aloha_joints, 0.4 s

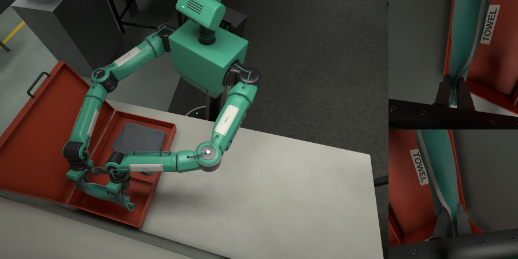R joints 87 13 -87 47 -100 58 -76, 887 -83 1008, 48 21 -85, 79 32 52, 12. L joints 88 14 -92 66 58 -80 -13, 814 92 1008, 48 21 -85, -79 -31 -53, 12. Torso joints 657. Base. Camera 682 464 1944, -33 -31 -89, -63 78 -4
[1.543, 0.241, -1.601, 1.145, 1.011, -1.398, -0.227, 0.11, 1.514, 0.222, -1.523, 0.822, -1.751, 1.012, -1.332, 0.10, 0.657, 0.000, 0.000, 0.000]

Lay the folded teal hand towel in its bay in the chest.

[1.524, 0.188, -1.603, 1.048, 0.984, -1.362, -0.218, 0.06, 1.496, 0.146, -1.499, 0.635, -1.716, 0.972, -1.490, 0.05, 0.657, 0.000, 0.000, 0.000]
